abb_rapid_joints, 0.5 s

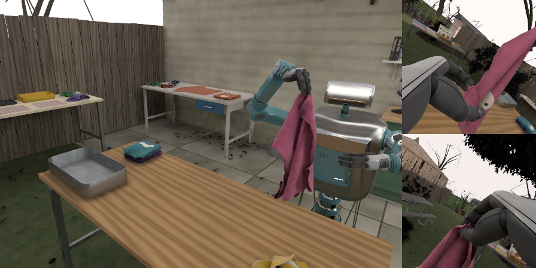R joints 116 25 -45 83 72 -65 34, 575 -44 1401, 42 58 -70, 67 32 67, 0, tips 16 41 123, 21 56 124, 4 56 124. L joints 50 39 -12 122 80 -57 75, 500 109 1172, -4 -98 -18, -100 5 -5, 45, tips 15 -17 124, 21 -77 125, 4 -77 125. Torso joints 247. Base. Camera 1528 270 1576, -72 -61 -34, -65 76 2
T_ROB_R: MoveAbsJ [115.9,25.0,-44.9,82.7,72.1,-65.5,33.9], vmax, fine, tool0;
T_ROB_R: g_MoveTo 0.0;
T_ROB_R: Set_thumb [15.9,41.4,122.5];
T_ROB_R: Set_index [21.1,56.0,124.4];
T_ROB_R: Set_middle [4.0,56.4,123.9];
T_ROB_L: MoveAbsJ [50.2,39.0,-11.7,122.2,79.8,-56.9,74.8], vmax, fine, tool0;
T_ROB_L: g_MoveTo 45.4;
T_ROB_L: Set_thumb [14.9,-16.7,124.4];
T_ROB_L: Set_index [21.4,-76.9,125.4];
T_ROB_L: Set_middle [4.1,-77.3,125.4];
Set_torso [246.5];
Set_base [0.0,0.0,0.0];

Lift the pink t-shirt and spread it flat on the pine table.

T_ROB_R: MoveAbsJ [119.5,26.2,-50.3,88.9,58.3,-72.0,50.4], vmax, fine, tool0;
T_ROB_R: g_MoveTo 0.4;
T_ROB_R: Set_thumb [16.1,47.3,120.0];
T_ROB_R: Set_index [20.7,50.1,122.2];
T_ROB_R: Set_middle [4.2,55.6,123.9];
T_ROB_L: MoveAbsJ [49.0,36.4,-14.5,126.1,68.4,-55.8,84.0], vmax, fine, tool0;
T_ROB_L: g_MoveTo 45.3;
T_ROB_L: Set_thumb [14.8,-16.9,124.4];
T_ROB_L: Set_index [21.4,-77.5,125.5];
T_ROB_L: Set_middle [4.2,-76.7,125.3];
Set_base [0.0,-0.1,0.0];
